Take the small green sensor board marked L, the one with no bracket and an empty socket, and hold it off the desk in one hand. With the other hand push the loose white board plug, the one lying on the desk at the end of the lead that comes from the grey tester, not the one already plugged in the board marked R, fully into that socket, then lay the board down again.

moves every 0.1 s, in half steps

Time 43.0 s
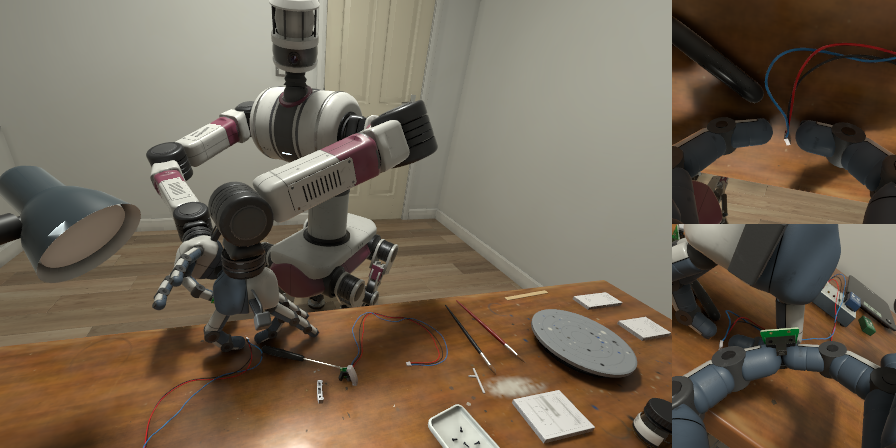C525 R458583353548516414434443452001t500489629i523578645m500507630r477578645e388561469 L472601347500600500409500458014t500517629i523397629m500485631r477399631e533521394

Lt500498500m500502500r500498498
Lt500495500m500505500
Lm500505500
Lt500496500m500505500r500498498
Lt500496500m500505500
Lt500496500m500505500
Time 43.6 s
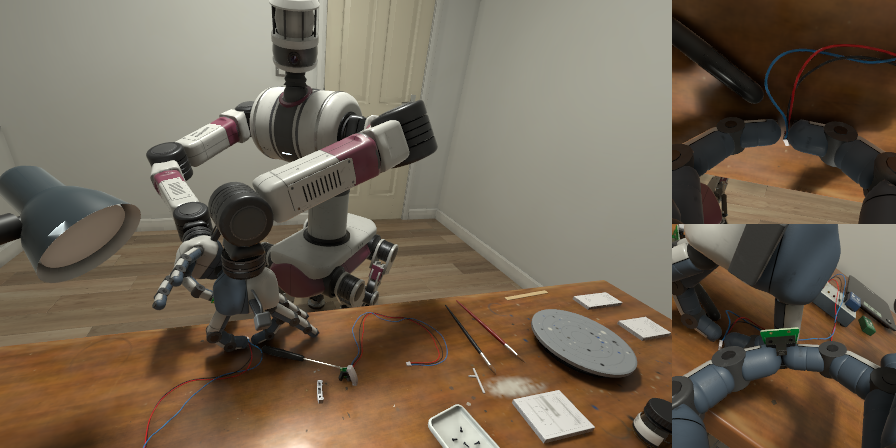C525 R458584353548516414434443452001t500489629i523578645m500507630r477578645e388561469 L472601347500600500409500458004t500512629i523397629m500490631r477399631e533521394

Lt500496500m500505500
Lt500496500m500505500
Lt500496500m500506500
Lt500495499m500506499
Lt500495496i500501501m500508494r500498498
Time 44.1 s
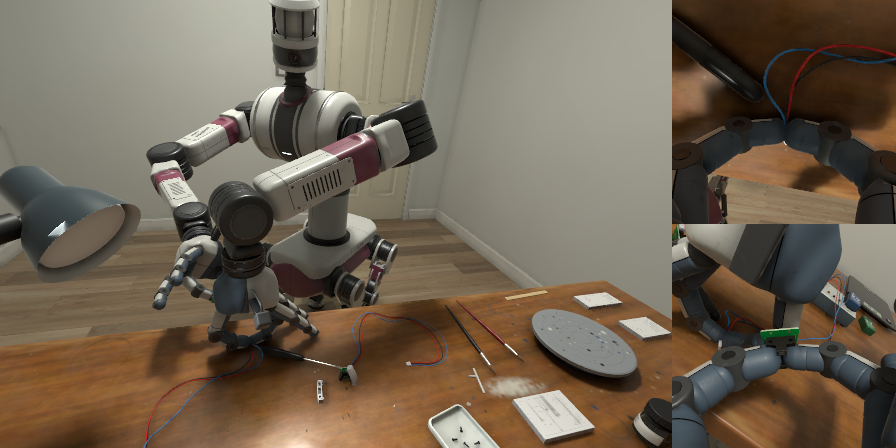C525 R458583353548516414434443452001t500489629i523578645m500507630r477578645e388561469 L472600347500600500409500458000t500509631i523397629m500495632r477400631e533520394

Lt500488491i500505505m500519486r500501501
Lt500482485i500506505m500527476r500504503
Lt500484487i500506505m500525479r500507506
Lt500487491i500506505m500521485r500508506
Rt500505498m500488491 L498496499t500486490i500506505m500522483
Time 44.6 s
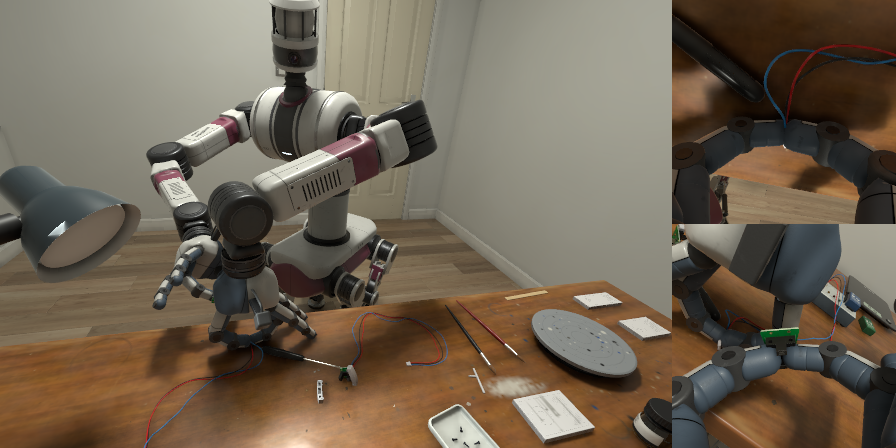C525 R458583353548516414434443452001t500489629i523578645m500507630r477578645e388561469 L473600347500600500409500458000t500508629i523402633m500496631r477402633e533521394

L498490499t500484488i500506505m500525480r500506505
L500480497t500482486i500507505m500527476r500507505
L504474495t500484488i500506504m500525480r500507504
L506470492t500487491i500505503m500520485r500507504
L507472490t500491494i500506503m500515490r500507504
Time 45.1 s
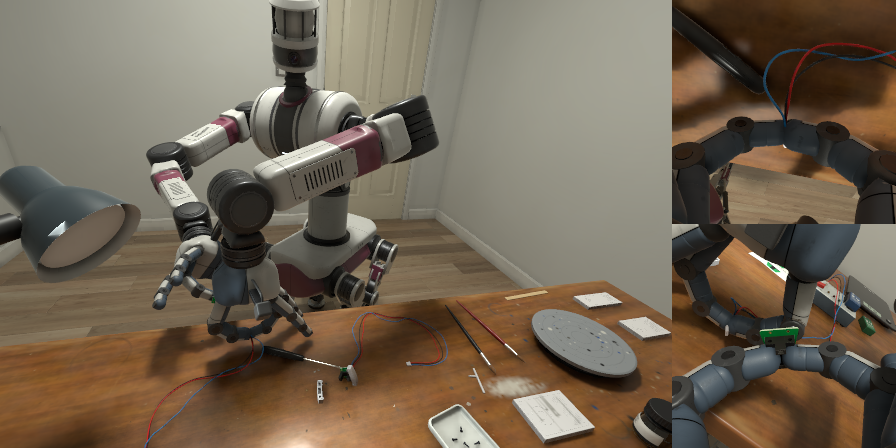C525 R458583353548516414434443452001t500488629i523578645m500507630r477578645e388561469 L473595346500600500409500458000t500508629i523411640m500496631r477413641e534518394

L506474489i500505503r500507504
L504478491i500505503r500506503
L502482494i500504502
L504488495i500502501
L502494497r500502501
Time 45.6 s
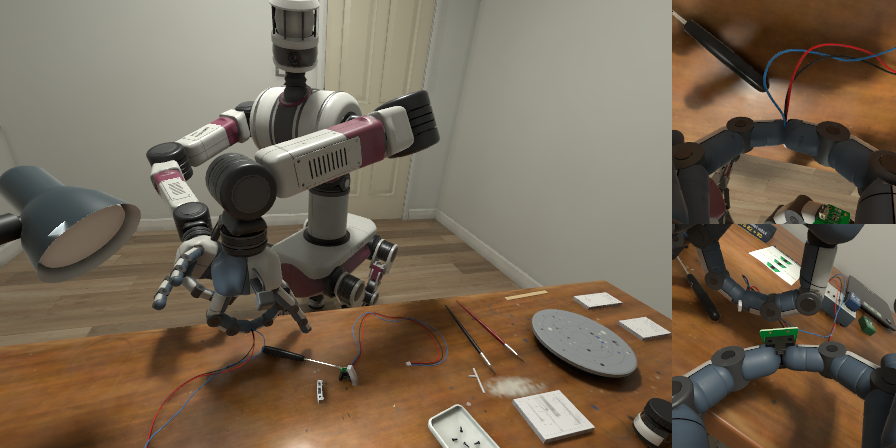C525 R458584353548516414434443452001t500488629i523578645m500507630r477578645e388561469 L474590344500600500409500458000t500508630i523418644m500496631r477420644e534517395

L501498498i500501500r500502501
hold
hold
R503498500 L500496500500500507500i500503501
R507496498499500502500 L501490498501500516500
R512492497 L504484498499498524500
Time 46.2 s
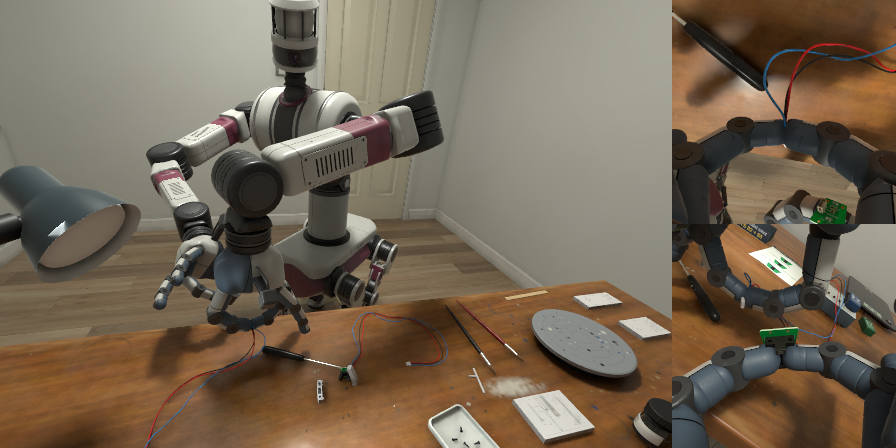C525 R459583353548516414434442452001t500488629i523578645m500507630r477578645e388560469 L474588344495600500409495458000t500508630i523421645m500496631r477422645e537517395

R514492495499500502500 L504484498498498529500
R514492495499498502500 L502482497497498530500
R512492497498498503500 L502482497497496530500
R511492496 L501482498496498532500
R514490495499500502500 L501484498497498530500
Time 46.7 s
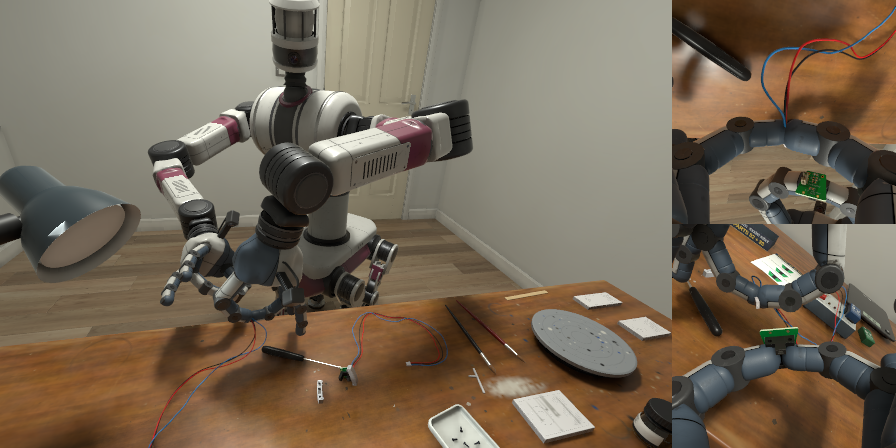C525 R462581352549516414435440452001t500488629i523578645m500507630r477578645e391558467 L474584343471596497414473456000t500508630i523422645m500496631r477422645e552519397

R514492495499500502500t500506496m500489492 L499484502498498529500
R510494497 L494488505499498524500
R507496498499500502500 L490492510499498514500
R504496498 L489498512
R503498500 L493500510499500502500
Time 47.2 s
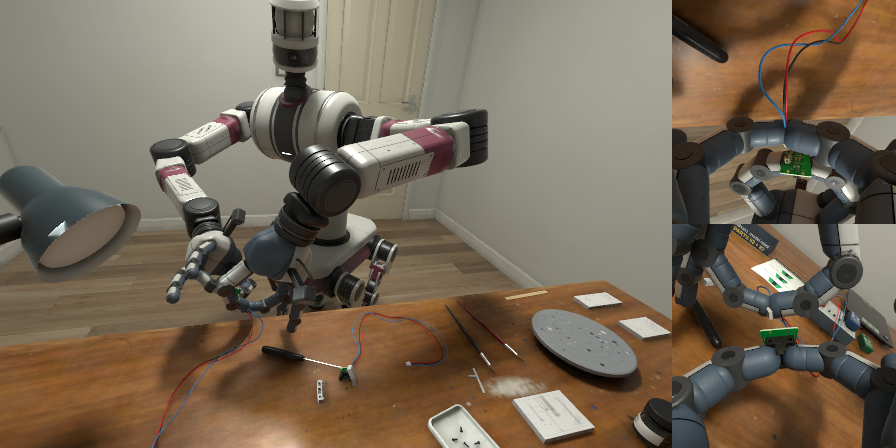C525 R464579350549516414436439453001t500488629i523578645m500507630r477578645e393557466 L472581345453588495422456456000t500508630i523422645m500496631r477422645e560521399

hold
hold
hold
L495502504507502500500
L491502508510504500500
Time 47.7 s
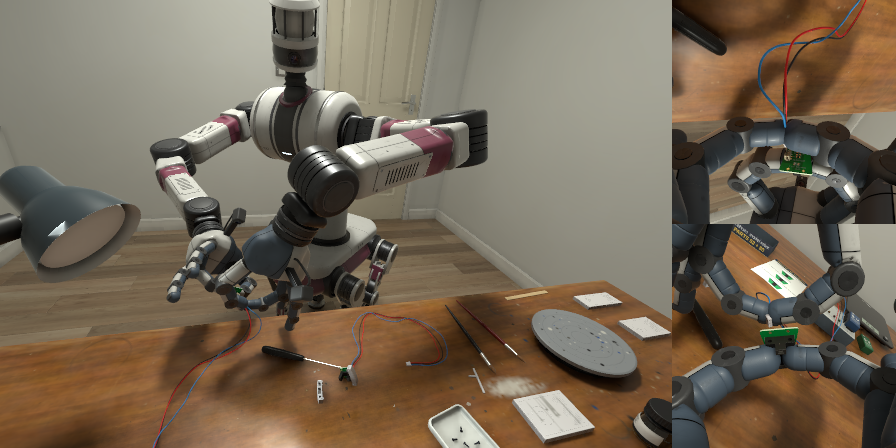C525 R465579351549516414436439453001t500488629i523578645m500507630r477578645e393557466 L471581346452588498422456455000t500508630i523422645m500496631r477422645e560522399

L490502510507504500500
L490500510
L491500508
L494500505
L498500503
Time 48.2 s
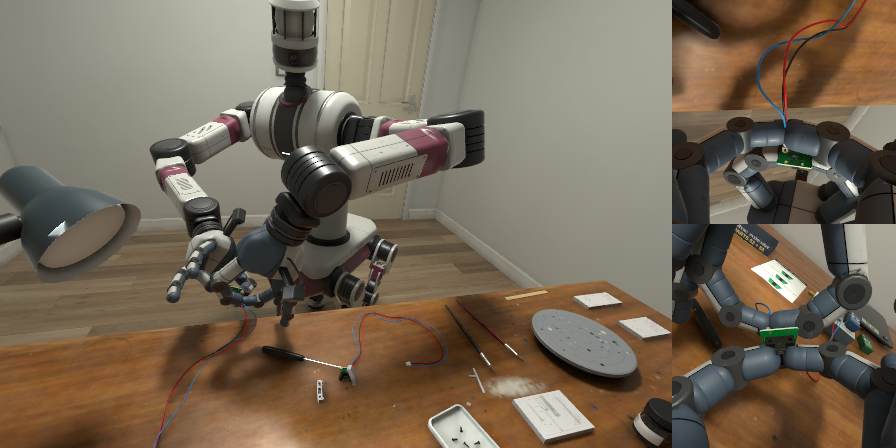C525 R465579351549516414436439453001t500488629i523578645m500507630r477578645e393557466 L469581348452588500421457455000t500508630i523422645m500496631r477422645e558522398

hold
L499500502
hold
hold
L500502503
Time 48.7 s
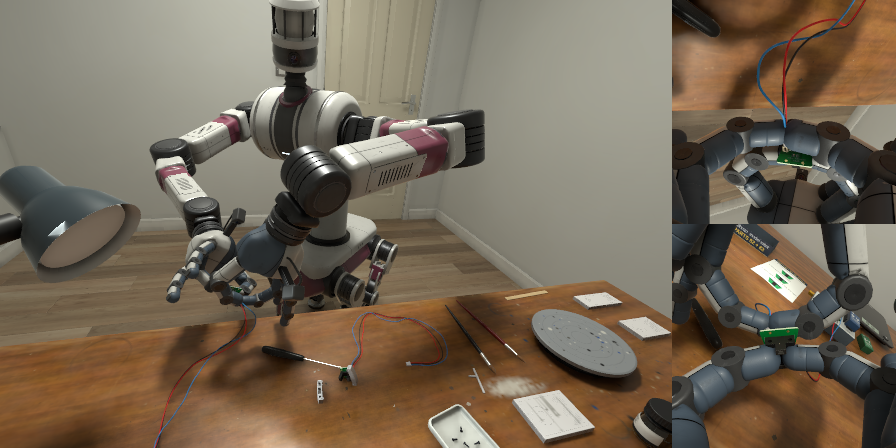C525 R465579351548516414436439453001t500488629i523578645m500507630r477578645e392557466 L469581348452588500421457455000t500508630i523422645m500496631r477422645e558522398

L500504503
L500506503
L502506501
L500506500496506495500
L500504500493512492500
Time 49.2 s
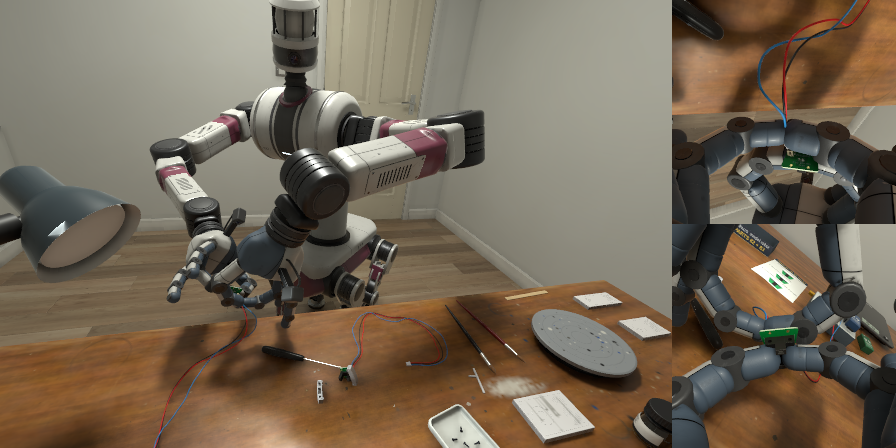C525 R465579351549516414436439453001t500488629i523578645m500507630r477578645e392557466 L469582348454589500419458459000t500508629i523422645m500496631r477422645e558522398

L497500500487516488500
L497498500483514482500
Rt500507496m500488492 L497496500480510480500t500490493m500516489
Rt500509495m500486491 L497496500480506483500t500488492m500518487
Rt500507496i500499500m500489493r500499500 L496496502485502486500t500487490m500521484
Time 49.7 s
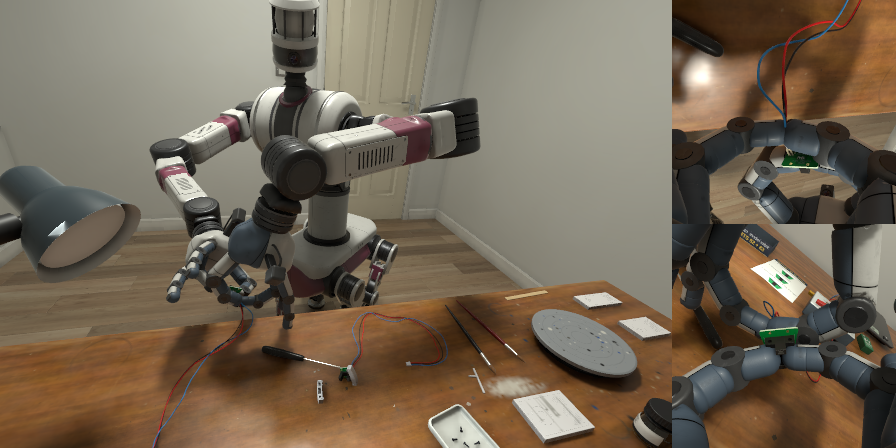C525 R465579351549516414436439453001t500488629i523578645m500507630r477578645e392557466 L469582348465593491411464472000t500508629i523422645m500496631r477422645e555517398

Rt500508496m500487492 L496496502490498490500t500485489m500523482
Rt500507496m500488492 L496496502495494496500t500484487m500525478
Rt500509495i500501500m500486491r500501500 L498496503502488501500t500482486m500527476
Rt500508495m500487491 L500498503510480507500t500483487m500525478r500501500
Rt500507496m500489493 L499500502513474512500t500487490i500503501m500521484r500502501
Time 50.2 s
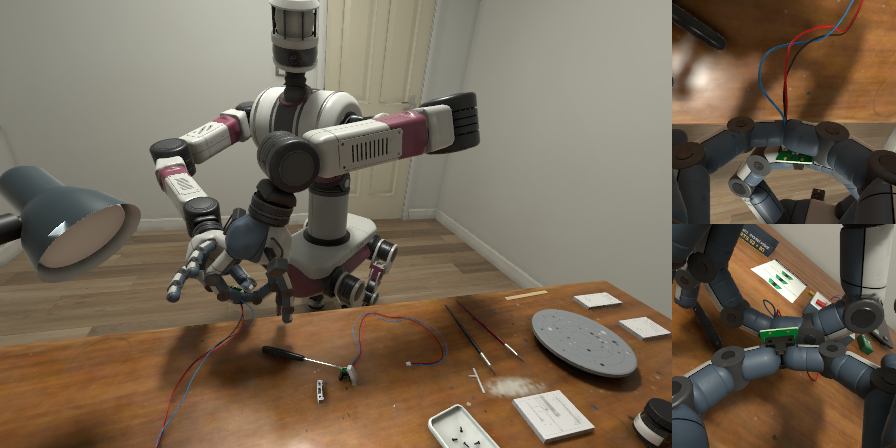C525 R465579351549516414436439453001t500488629i523578645m500507630r477578645e392557466 L469581349467594487414465462000t500507629i523422645m500496631r477423646e554515398

Rm500488493 L499500502516470515500t500488491m500519485
Rm500489493 L498500503515472514500t500491494m500515490r500502500
Rm500488492 L498500503510482510500t500490493i500500501m500516489r500501500
Rt500509495m500486491 Lt500488492i500499500m500519487r500499499
Rt500510494m500483489 Lt500487490m500521484
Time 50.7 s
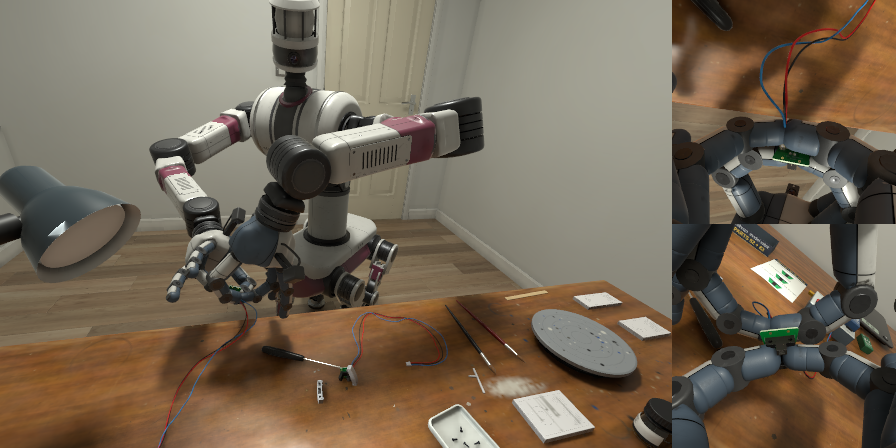C525 R464579351549516414436439453001t500489628i523578645m500507630r477578645e392557466 L468581349462592490425463445000t500508629i523424646m500496631r477424646e556517398

Rt500512493m500481487 Lt500485489i500499499m500523481
Rt500513492m500479485 Lt500484487m500526478
Rt500514491m500478483 Lt500482486m500527476r500499500
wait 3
L495500504502496501500
L492500507503494502500
L491500508503494502500
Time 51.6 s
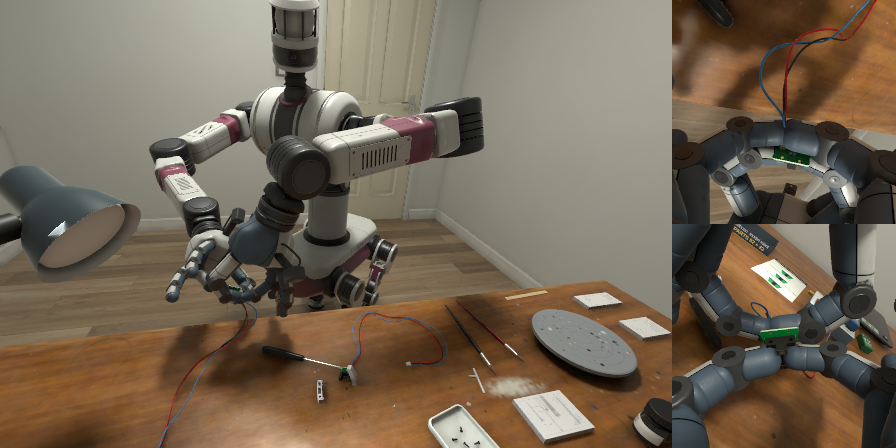C525 R464579351549516414436439453001t500489628i523578645m500507630r477578645e392557466 L468581349461592490427463443000t500507629i523423645m500496631r477422645e556517398

L491502508503494502500
L490502510502494504500
L489502512502494504500
L489502512503496502500
L488502513
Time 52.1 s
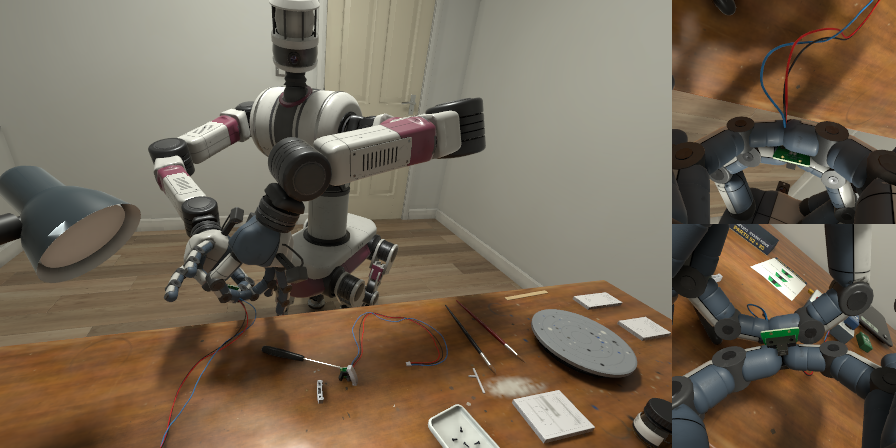C525 R463579351549516414436439453001t500489628i523578645m500507630r477578645e391557466 L467581350459591490431462438000t500507629i523423645m500496631r477422645e557517399

L485502514
L484502515
L482502517
L484502518
R514498491500500500500 L485502516
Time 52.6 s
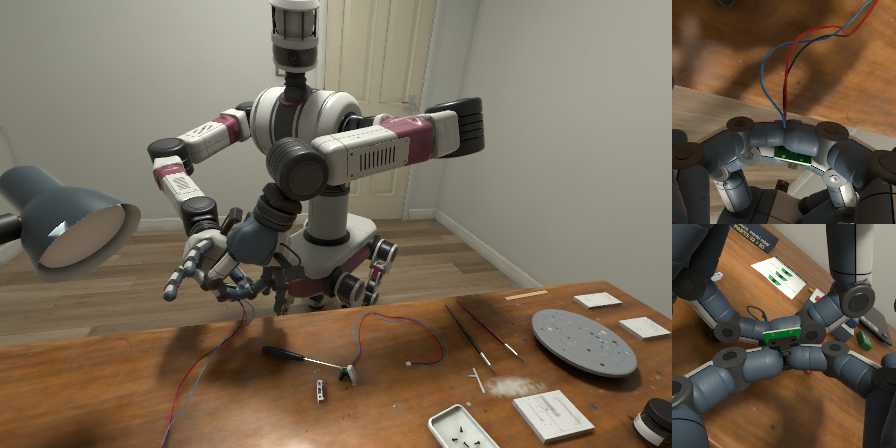C525 R463579352549516414436439453001t500490626i523578645m500509630r477578645e390557467 L466581351459591490432462437000t500507629i523423645m500496631r477422645e557517399

L485502516
hold
hold
L486502512
hold
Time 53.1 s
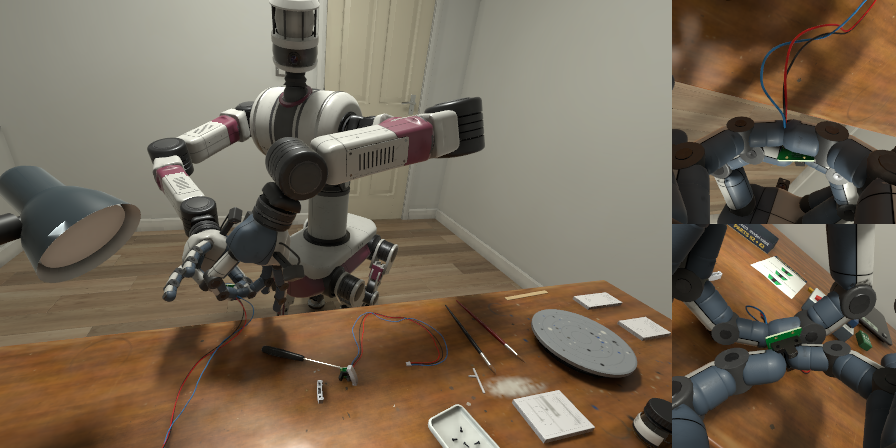C525 R463580352549516414436439453000t500492623i523578645m500509630r477578645e390557467 L466581352459591490432462437000t500507629i523423645m500496630r477422645e557517399

hold
hold
L486502515
L484502515
Rt500510498 L482502517
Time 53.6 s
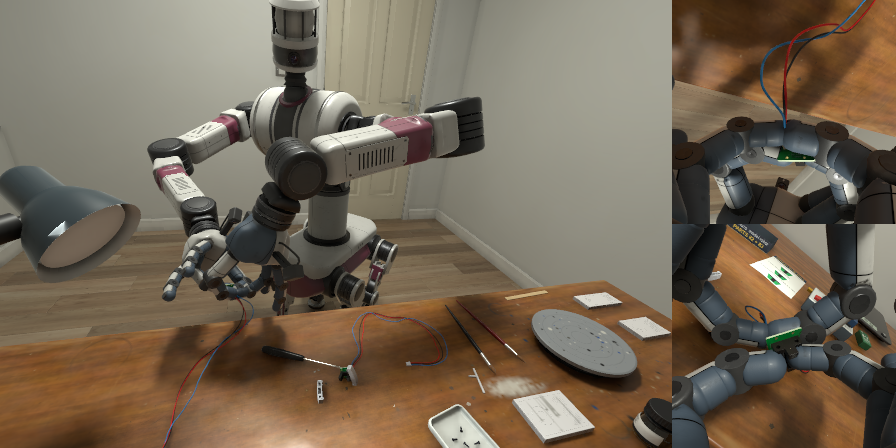C525 R462580352548516414436439453000t500492622i523578645m500509630r477578645e390557467 L465581352459591490432462437000t500507629i523423645m500496630r477422645e557517398

L482504517
L482504517
hold
hold
L485502516
hold
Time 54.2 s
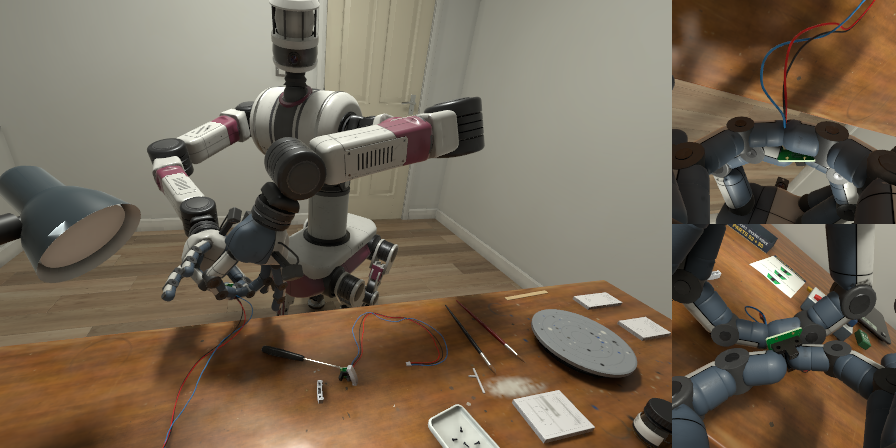C525 R462580352548516414436439453000t500492622i523578645m500509630r477578645e390557467 L465581352459590490433462437000t500507629i523423645m500496630r477422645e557517398

hold
hold
L482502517
hold
L481502518
hold
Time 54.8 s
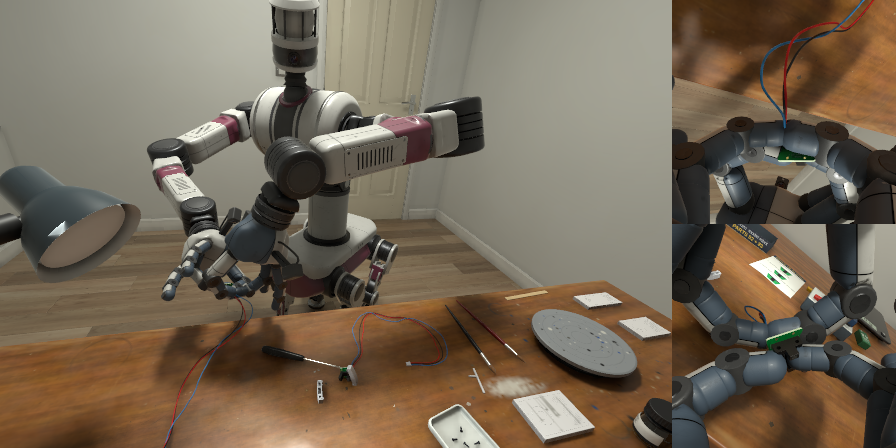C525 R462580352548516414436439453000t500492622i523578645m500510630r477578645e390557467 L465581352459590490433462436000t500507629i523423645m500496630r477422645e557517398

L481502518
Lm500527477
hold
hold
hold
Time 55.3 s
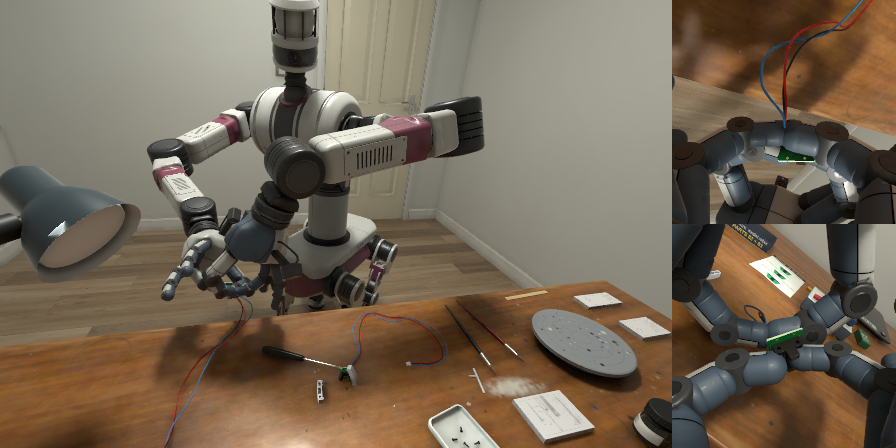C525 R462580352548516414436439453000t500492621i523578645m500510629r477578645e390558467 L465581352458590490433462436000t500507629i523423645m500496630r477422645e557517399

hold
hold
hold
hold
L486508512498504499500
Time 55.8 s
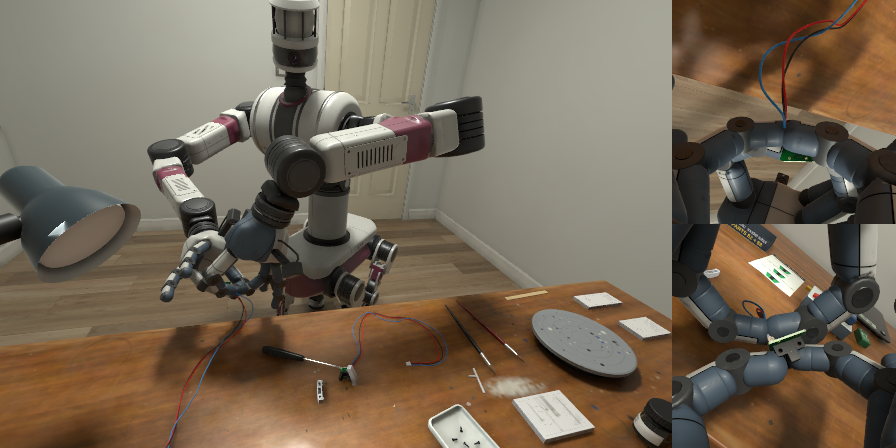C525 R462580352548516414436439453000t500493621i523578645m500510630r477578645e390558467 L465581353458590490433462436000t500507628i523423645m500496630r477422645e557517399

L490508507
L492510501501502498500
L494510498501500498500
L498510496500500500500
L499508494500500500500
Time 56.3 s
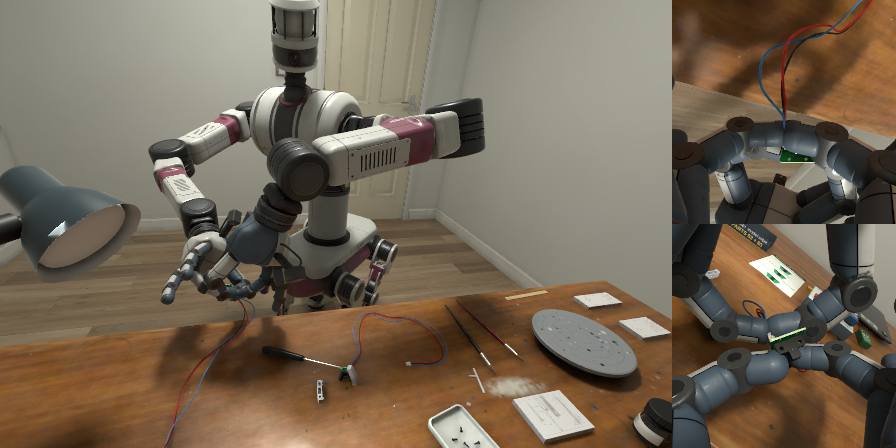C525 R463580351548516414436439453000t500493622i523578645m500510631r477578645e391558467 L466581351457590490434462435000t500507628i523423645m500496630r477422645e557518399

L498508496501500498500
hold
Rt500507499m500476483
Rt500505500i500502499m500480486r500502499 L496504502
Rt500503501i500504498m500483489r500504498
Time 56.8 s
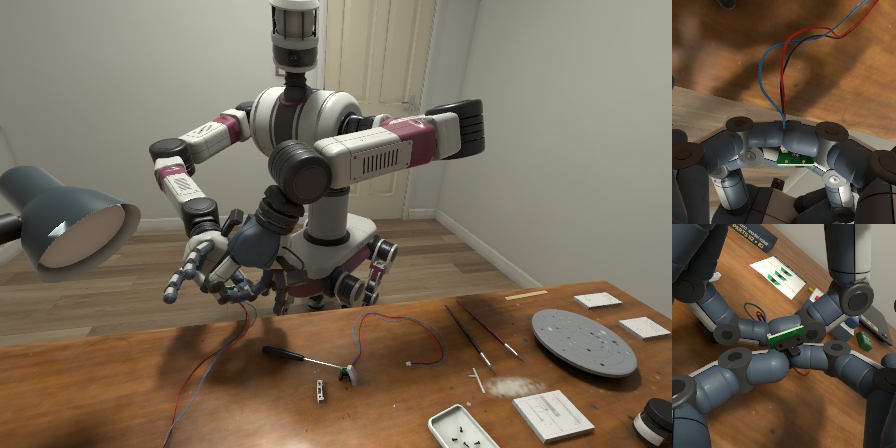C525 R463580351548516414436439453000t500494623i523578645m500510632r477578645e392557466 L466582350457590491434462435000t500507628i523423645m500495630r477422645e557518398

Rt500501503i500507497m500487492r500507497
Rt500499504i500508496m500491495r500508496 L495504504500500500500
Rt500498503i500509495m500492495r500509495 L492504504502494504500
Rt500499503i500508495m500491495r500508495 L491502506504488508500
L488500506506484509500
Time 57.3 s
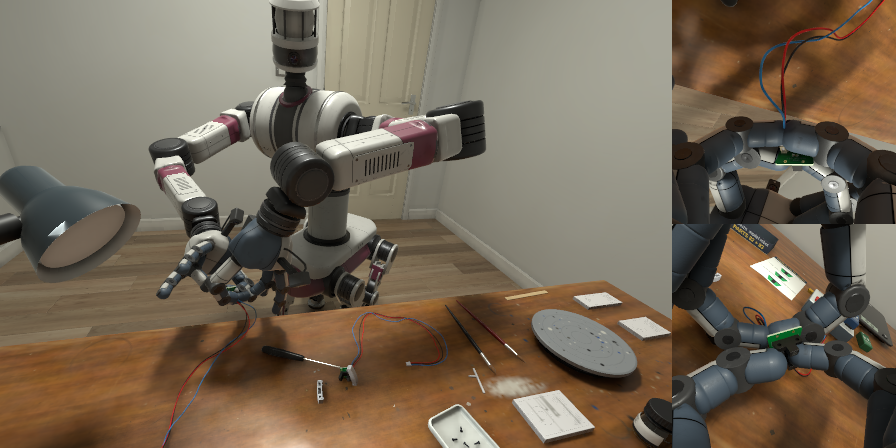C525 R463579351548516414436439453000t500492624i523589639m500510632r477589639e392557466 L466582350455589490439462431000t500507629i523423645m500495630r477422645e558518399

Rt500501502i500504498m500489493r500504498 L488500506506484509500
L485498506504486508500
Ri500499500m500487492r500499500 L485498506504490505500
Ri500499500m500486492r500499500 L484496505
Rt500500503m500485491 L484496505
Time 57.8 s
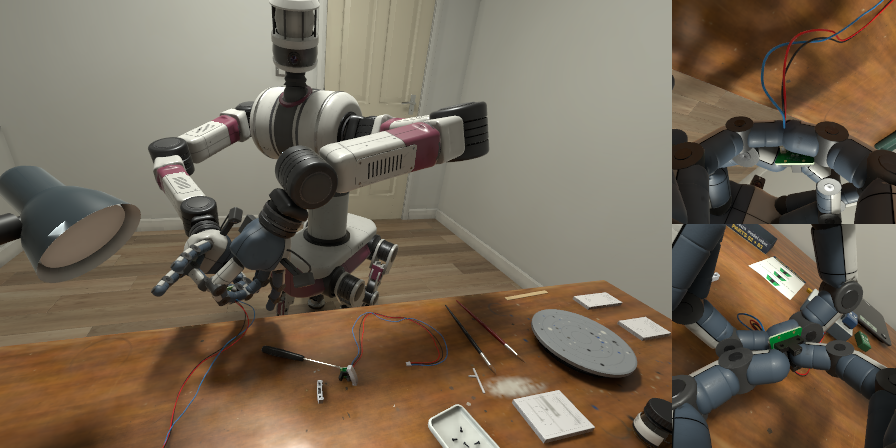C525 R463579351548516414436439453000t500494623i523591638m500512632r477591638e391556466 L465582350452587489449461423000t500507629i523423645m500495630r477422645e559519399

Rt500501503i500499501m500484491r500499501 L482496507
Rt500498504i500499501m500488493r500499501 L484494508
Rt500497505i500501500m500491495r500501500
Ri500503498r500503498
hold
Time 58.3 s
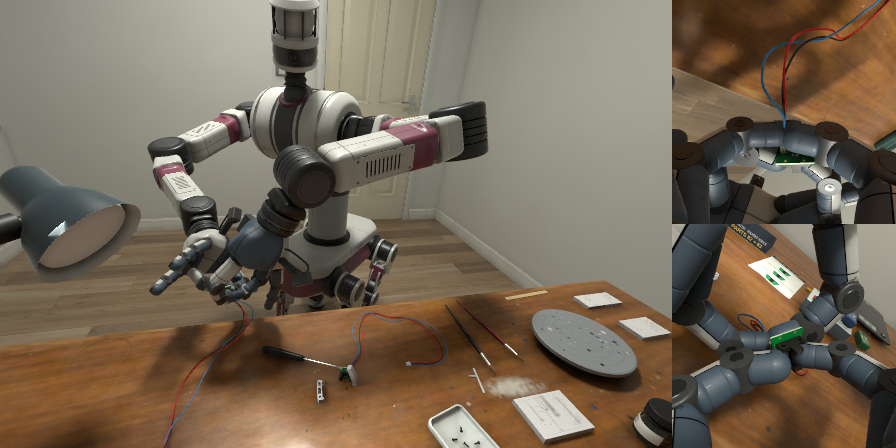C525 R462579351548516414436439453000t500495622i523592637m500513632r477592637e391556466 L464582351451587489449461423000t500507629i523423645m500496630r477422645e559519399

Rm500488495
hold
Rt500498505m500487494 Lt500480484m500531472
Rt500498504m500486493 L489496504497506498500t500480483m500532470
Rt500499504m500485493 L492496504495512494500
Ri500499500m500484492r500499500 L496496505493516492500
L500496503492516491500
